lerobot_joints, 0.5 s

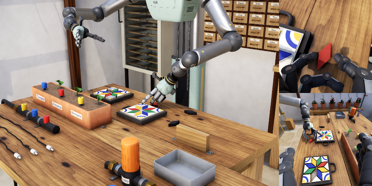R joints 40 50 -35 90 -65 33 119, 552 -141 316, 6 95 -32, 100 -4 7, 126, tips 0 -75 145, 23 74 147, 0 74 147, -23 74 147. L joints 4 44 -17 93 -69 -12 106, 433 233 30, 13 -57 -81, -97 -23 1, 34, tips 0 26 145, 23 -103 128, 0 -25 147, -23 22 98. Torso joints 861. Base. Camera 1635 1422 646, -64 -70 -32, -73 68 -2
{"right_j1.pos": 39.7, "right_j2.pos": 50.3, "right_j3.pos": -35.4, "right_j4.pos": 90.1, "right_j5.pos": -65.3, "right_j6.pos": 33.3, "right_j7.pos": 119.1, "right_grip.pos": 100, "right_thumb_x.pos": 0.0, "right_thumb_y.pos": -75.3, "right_thumb_z.pos": 145.1, "right_index_x.pos": 23.0, "right_index_y.pos": 73.6, "right_index_z.pos": 146.7, "right_middle_x.pos": 0.0, "right_middle_y.pos": 73.6, "right_middle_z.pos": 146.7, "right_ring_x.pos": -23.0, "right_ring_y.pos": 73.6, "right_ring_z.pos": 146.7, "left_j1.pos": 4.2, "left_j2.pos": 44.3, "left_j3.pos": -17.4, "left_j4.pos": 93.0, "left_j5.pos": -69.3, "left_j6.pos": -11.9, "left_j7.pos": 105.7, "left_grip.pos": 27, "left_thumb_x.pos": 0.0, "left_thumb_y.pos": 26.5, "left_thumb_z.pos": 144.9, "left_index_x.pos": 23.0, "left_index_y.pos": -103.3, "left_index_z.pos": 128.1, "left_middle_x.pos": 0.0, "left_middle_y.pos": -25.0, "left_middle_z.pos": 146.8, "left_ring_x.pos": -23.0, "left_ring_y.pos": 21.5, "left_ring_z.pos": 97.6, "t1.pos": 861.1, "forward.pos": 0.0, "left.pos": 0.0, "turn_left.pos": 0.0}

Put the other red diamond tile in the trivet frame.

{"right_j1.pos": 39.7, "right_j2.pos": 50.3, "right_j3.pos": -35.4, "right_j4.pos": 90.1, "right_j5.pos": -65.3, "right_j6.pos": 33.3, "right_j7.pos": 119.1, "right_grip.pos": 100, "right_thumb_x.pos": 0.0, "right_thumb_y.pos": -75.3, "right_thumb_z.pos": 145.1, "right_index_x.pos": 23.0, "right_index_y.pos": 73.6, "right_index_z.pos": 146.8, "right_middle_x.pos": 0.0, "right_middle_y.pos": 73.6, "right_middle_z.pos": 146.8, "right_ring_x.pos": -23.0, "right_ring_y.pos": 73.6, "right_ring_z.pos": 146.8, "left_j1.pos": 4.3, "left_j2.pos": 43.8, "left_j3.pos": -17.9, "left_j4.pos": 91.3, "left_j5.pos": -68.3, "left_j6.pos": -12.0, "left_j7.pos": 104.0, "left_grip.pos": 27, "left_thumb_x.pos": 0.0, "left_thumb_y.pos": 26.3, "left_thumb_z.pos": 145.0, "left_index_x.pos": 23.0, "left_index_y.pos": -103.1, "left_index_z.pos": 128.6, "left_middle_x.pos": 0.0, "left_middle_y.pos": -24.9, "left_middle_z.pos": 146.9, "left_ring_x.pos": -23.0, "left_ring_y.pos": 21.6, "left_ring_z.pos": 97.8, "t1.pos": 861.1, "forward.pos": -0.1, "left.pos": 0.1, "turn_left.pos": 0.0}
